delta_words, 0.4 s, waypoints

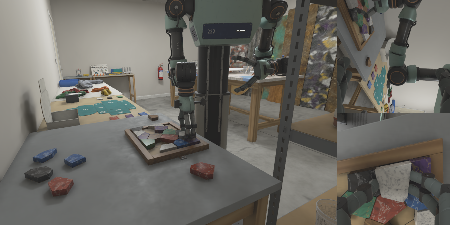R 61 281 711, 0 100 0, 29 0 -96, 42, tips 0 -30 145, 12 30 147, -12 28 147. L 309 77 892, -99 15 -4, -15 -99 3, 126, tips 0 75 145, 12 -74 147, -12 -74 147. Base. Camera 328, -1 27 96, 100 3 0

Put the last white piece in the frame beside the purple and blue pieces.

R left 2 near 2 close 15t500509498i500493499m500493498 L right 0 tipaway 0
